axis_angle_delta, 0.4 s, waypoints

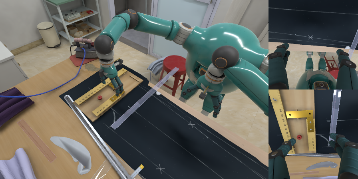R 604 -309 133, 1 1 -100, 0 100 1, 93, tips 0 -58 146, 12 52 147, -12 52 147. L 434 64 165, 0 0 -100, 0 -100 0, 126, tips 0 75 145, 12 -74 147, -12 -74 147. Base. Camera 895 105 672, -49 -44 -75, -67 75 0

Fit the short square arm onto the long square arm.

right position: 0.0 0.0 -2.5; gripper: 7.8; thumb: 0.0 0.9 0.1; index: 0.0 -1.0 0.0; middle: 0.0 -1.0 0.0
left position: 0.0 0.0 -0.1; rotation: 0.82 -0.57 0.04 0.1
base: 0.0 0.0 0.0
